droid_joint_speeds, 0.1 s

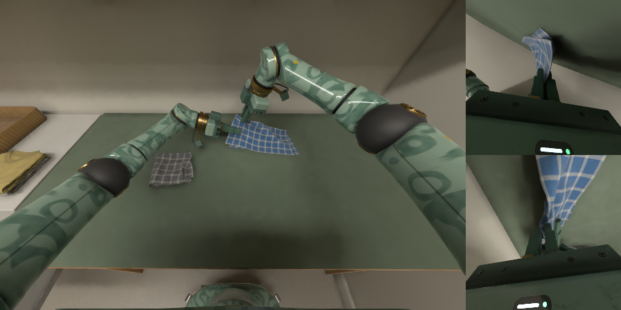R joints 95 13 -73 58 -126 95 91, 668 -41 901, 14 32 -94, -96 -20 -21, 8. L joints 72 12 -54 47 -82 75 -88, 649 -18 855, 2 -95 -32, 96 11 -27, 3. Torso joints 223. Base. Head 0 50. Camera 195 0 1252, 64 0 -77, 0 -100 0

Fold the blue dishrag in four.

[0.00, 0.00, 0.00, 0.00, 0.00, 0.00, 0.00, 0.96, 0.03, -0.03, 0.00, -0.09, 0.01, 0.04, -0.06, 0.99, 0.000, 0.000, 0.000, 0.00, 0.00, 0.00]
